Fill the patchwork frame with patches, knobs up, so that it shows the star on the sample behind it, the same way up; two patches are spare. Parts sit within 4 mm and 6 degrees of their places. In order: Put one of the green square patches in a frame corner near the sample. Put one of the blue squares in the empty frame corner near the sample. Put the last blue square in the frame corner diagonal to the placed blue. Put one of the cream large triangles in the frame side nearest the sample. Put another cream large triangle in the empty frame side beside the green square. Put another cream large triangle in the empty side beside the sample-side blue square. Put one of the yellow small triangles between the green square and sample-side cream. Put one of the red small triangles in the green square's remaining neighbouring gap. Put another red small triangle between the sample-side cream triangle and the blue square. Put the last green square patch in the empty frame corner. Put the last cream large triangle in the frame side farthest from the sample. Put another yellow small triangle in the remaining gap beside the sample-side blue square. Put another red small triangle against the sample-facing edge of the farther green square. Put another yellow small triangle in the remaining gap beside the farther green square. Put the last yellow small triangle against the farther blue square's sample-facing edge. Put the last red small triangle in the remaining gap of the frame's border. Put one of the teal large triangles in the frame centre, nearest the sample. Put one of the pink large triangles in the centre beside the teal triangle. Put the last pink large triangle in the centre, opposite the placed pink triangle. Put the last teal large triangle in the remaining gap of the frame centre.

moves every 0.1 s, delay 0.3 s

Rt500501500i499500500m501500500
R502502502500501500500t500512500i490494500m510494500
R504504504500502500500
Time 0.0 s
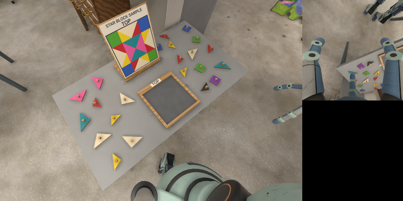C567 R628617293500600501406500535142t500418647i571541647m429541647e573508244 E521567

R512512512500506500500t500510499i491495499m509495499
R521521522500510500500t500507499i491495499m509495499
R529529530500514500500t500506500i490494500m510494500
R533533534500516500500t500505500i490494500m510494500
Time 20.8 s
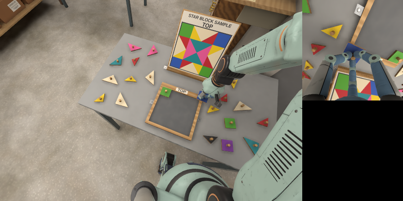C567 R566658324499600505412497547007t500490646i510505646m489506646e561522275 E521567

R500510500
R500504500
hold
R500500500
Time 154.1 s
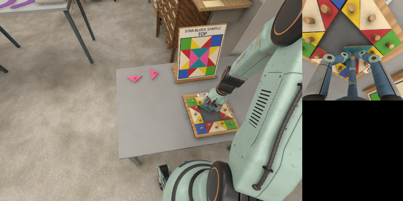C560 R583671339500600500463500593007t500488646i510506646m490506646e568529304 E492560

R500503501
hold
hold
R500501500t500508496i490494494m509494494
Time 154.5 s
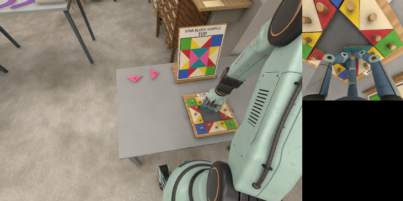C560 R583673340500600500463500593007t500488646i510506646m490506646e568531306 E492560

Rt500503499i496498498m504498498
Rt500499500i501500500m499500500
R500500500t500497500i503501500m498502500
R500495500t500495500i504502500m496502500
R499488500t500490500i510506500m491506500
R498477501t500492500i508505500
R495471503t500495501m495503501
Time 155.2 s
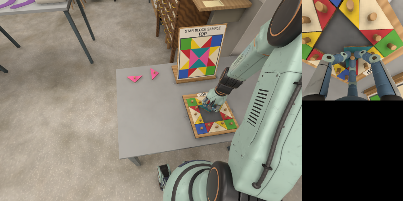C560 R583673340500600500463500593011t500486646i512506646m489506646e568531306 E492560

R483474508500499500500m498501501
R469483515
R457492522500499500500
R449498526500498500500
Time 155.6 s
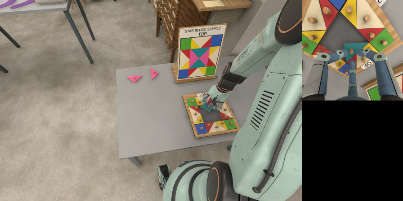C560 R582666340500600500463500593029t500477646i519511646m481511646e566526301 E492560

R446500527
R445500527500498500500
R446500527
R446501527500498501500
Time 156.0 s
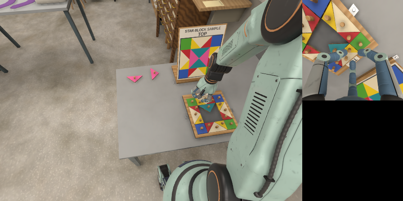C560 R565659349500600500461500592031t500476647i521512646m480512647e557524301 E492560

R447500527500498501500
R447500527501498501500
R447500527501498501500
R447500526
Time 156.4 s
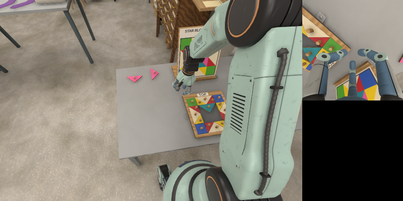C560 R541659360501600500459501591031t500476647i521512646m480512647e546529306 E492560

R446500526500498500500
R446501527
R447501527501498501500
R447500527501498501500
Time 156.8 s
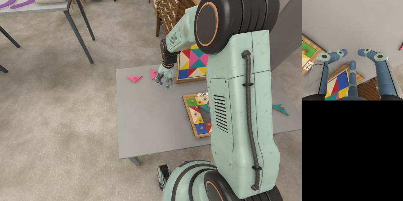C560 R517659372500600500456500590031t500476647i521512646m480512647e535537311 E492560

R446500527
R448501526501499500500
R454504524501498500500
R461508520
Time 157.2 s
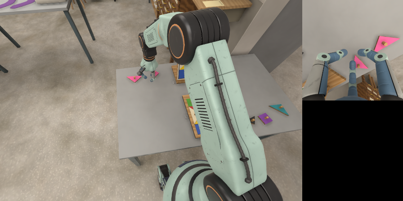C560 R493659383500600499454501589031t500476647i521512646m480512647e523549317 E492560

R477513512
R490515506
R497512502
R499507501
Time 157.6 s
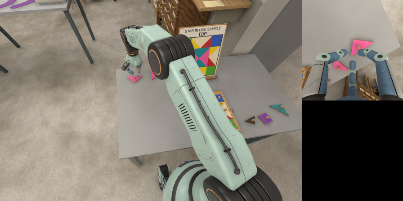C560 R473661393501600499452501588031t500476647i521512646m480512647e512568321 E492560

R500503500
hold
hold
R500508500t500506500i496498501m505497500
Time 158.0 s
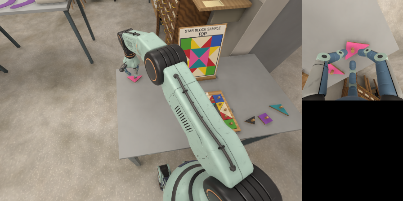C560 R471666394500600500452500588031t500476647i521512646m480512647e510575322 E492560

R500515500
R500517500t500506500i496498500m505497500
R500514501t500506500i494497500m505497500
R500510500t500506500m505497500
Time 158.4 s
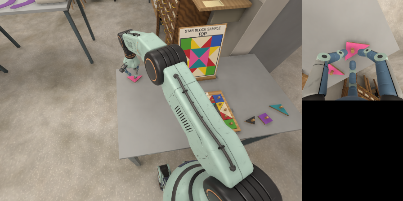C560 R471667394500600500452500588029t500478647i520511647m481511647e510575323 E492560

R500505500t500506500i495497500m505497500
R500501500t500506499i494497499m505497499
Ri494497499m506497499
Rt500504498i494497497m506497497
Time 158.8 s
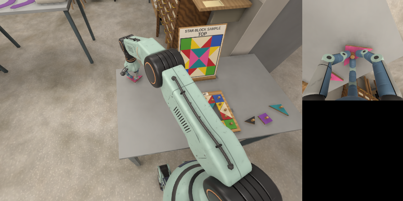C560 R471674394500600500452500588014t500486647i514508647m487507647e510579323 E492560

R500500500t500508495i490493493m511494493
R500494500t500511493i485491490m515491490
R500486500t500511494m514492491
R502475499
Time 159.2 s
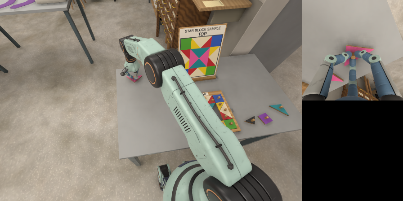C560 R471674394500600500452500588008t500489647i512507647m490506647e510579323 E492560

R506468497500502500500i486492492
R517472491500507500500
R530481484500511500500
R543491478500515500500
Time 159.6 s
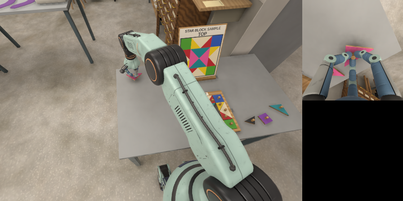C560 R471668394500600500452500588007t500490646i511506647m491506647e510575322 E492560

R550497474499518500500
R552499472499519500500
R553500472500519500500
R553500472500519500500
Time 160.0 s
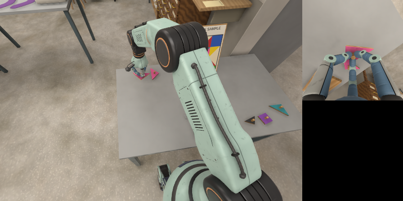C560 R486659386500600501469499595007t500490646i511506647m491506647e518556318 E492560

R553500472499519500500
R552500472499518499500
R553500472499519499500
R553500472499519500500
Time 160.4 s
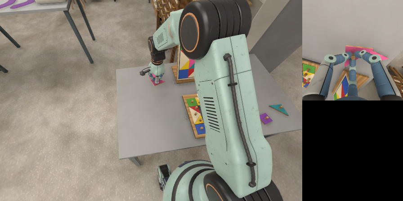C560 R509659375499600501498499600007t500490646i511506647m491505647e529541313 E492560

R552500472499519500500
R553500472499519499500
R553500473500519499500
R552500473500519500500
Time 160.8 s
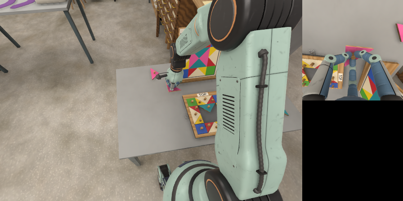C560 R532659363499600500526500597007t500490646i511506647m491505647e540531308 E492560

R552500473499519500500
R552500473499519499500
R552500473500519499500
R553500472500519499500
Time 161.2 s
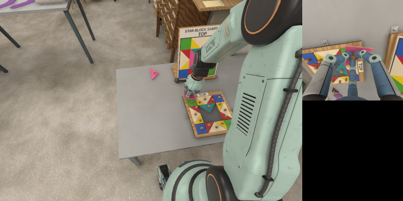C560 R555659351499600501553500585007t500490646i511506647m491505647e551526302 E492560

R551501474499518499500
R544506477499516499500
R535511481499513500500
R523517488500508500500
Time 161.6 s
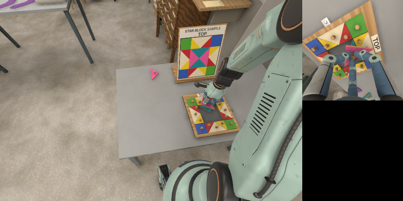C560 R579659339499600501575500566007t500490646i511506647m491505647e562522297 E492560

R510521495500503499500
R503517499
R500510501
hold
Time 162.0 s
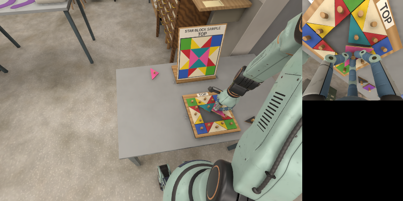C560 R591664333499600500584501554007t500490646i511506647m491505647e571524298 E492560

R500501500
hold
hold
R500501500500501500500
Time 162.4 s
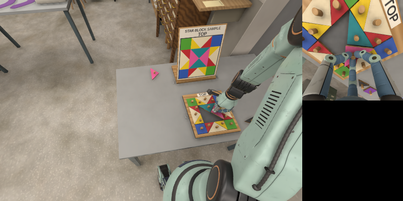C560 R592669333500600500585500553007t500490646i511506647m491505647e573528301 E492560

R501502499500502500500
R501503499500502500500
R500505499
R500505501
R501505502
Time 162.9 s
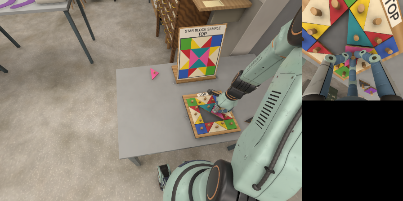C560 R592670332500600500586500552007t500490646i511506647m491505647e573528301 E492560

R501504502
R501504501
hold
hold
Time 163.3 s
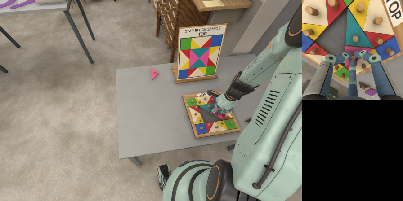C560 R593672333500600500586500551007t500490646i511506647m491505647e574529303 E492560

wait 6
Rt500505498i491496496m507495496
R500501500t500501500i499500500m501500500
Rt500498500i502501500m498501500
R500500500t500496500i503502500m497502500
R500495500t500491499i507504499m492505499
R500488500t500489500i509505500m490506500
R498478501t500492500i506503500m493504500
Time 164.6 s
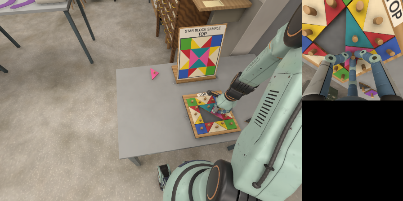C560 R593672333500600500586500551009t500489647i512507647m490506647e574530303 E492560

R495471503
R483475511500499500500
R470484520
R458493528500498500500
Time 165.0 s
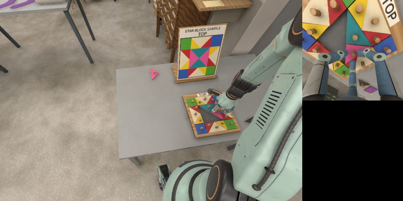C560 R592667333500600500586500551030t500477646i520511647m481511646e573527300 E492560

R451498533500498500500
R449500534500498500500
R449500534500498501500
R449500536500498501500
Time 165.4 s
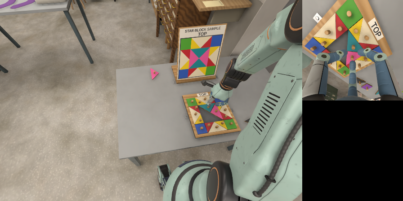C560 R583660339500600500585500552031t500476646i521511647m480512646e564523298 E492560

R450500537500498500500i499500500
R450500538501498500500
R451501538501497501500
R452501540
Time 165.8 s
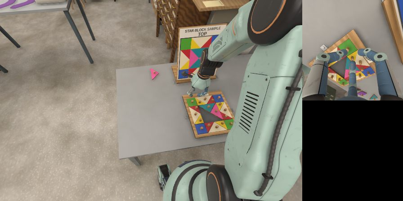C560 R561659354500600500583500555031t500476646i521511647m480512646e554527304 E492560

R453500542501498501500
R454500542501498500500
R456500543501498500500
R457500546501498501500
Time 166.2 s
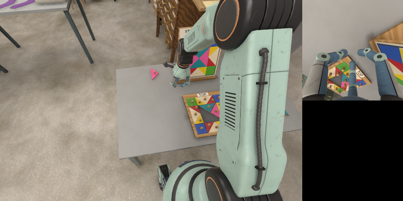C560 R539659370500600499581500558031t500476646i520511647m480512646e543535312 E492560

R459501547500498501500
R466505542500498500500
R474509535501498500500
R484513522
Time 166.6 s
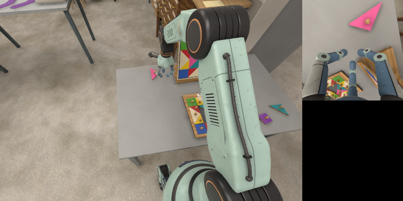C560 R516659391500600500580500561031t500476646i520511647m480512646e534549320 E492560

R493515510
R498512504
R500507501
hold
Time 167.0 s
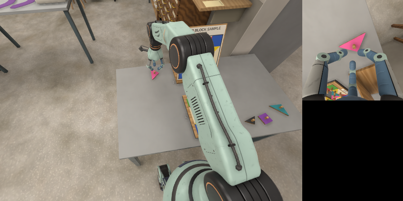C560 R504663405501600499578500563031t500476646i520511647m480512646e528569327 E492560

hold
hold
R501508500t500505500i495497500m504498500
R501515501
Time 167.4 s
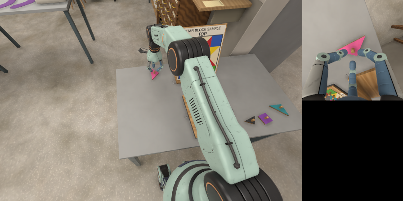C560 R504666406500600500578500563031t500476646i520511647m480512646e527572328 E492560

R501517501t500505500i495497500m504498500
R500514501t500505500i495497500m504497500
R500510500t500505500i495497500m504497500
R500506500t500505500i495497500m504497500
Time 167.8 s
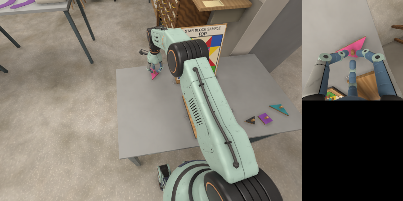C560 R504670406500600500578500563023t500481646i516509647m483510647e527574329 E492560

Rt500505500i495497500m504498500
Rt500505500i495497500m505498500
Rt500501499i497499498m502499499
R500499500t500504497i493496495m507496496
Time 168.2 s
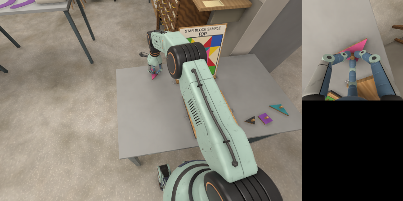C560 R504674406500600500578500563011t500487647i511506647m487507647e527577330 E492560

R500494500t500509495i488493492m512493493
R500486499t500511494i486492491m514492491
R501475498t500510495m513493492
R503468495
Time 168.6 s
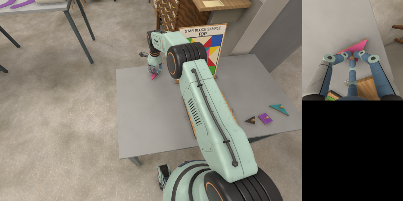C560 R504674406500600500578500563009t500488646i510505647m488507647e527577330 E492560

R509471484
R517481471
R525491461500499500500
R531497455
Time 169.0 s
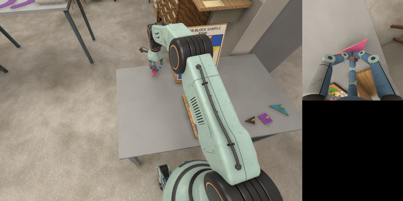C560 R505663404500600500578500563007t500489646i509505646m489506646e528569328 E492560

R534500454
R536500455
R538500456499499500500
R539500458
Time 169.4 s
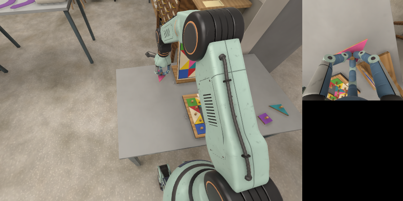C560 R517659388500600501577499563007t500489646i509505646m489506646e533548319 E492560

R541500459
R542500460
R542500461
R542500462499499500500
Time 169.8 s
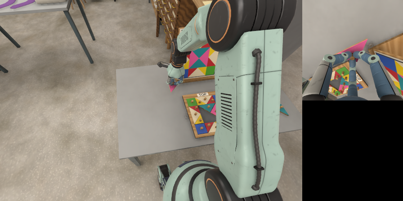C560 R534659369500600501577500564007t500489646i509505646m489506646e541535311 E492560

R542500462
R542500462
R542501461
R540502462
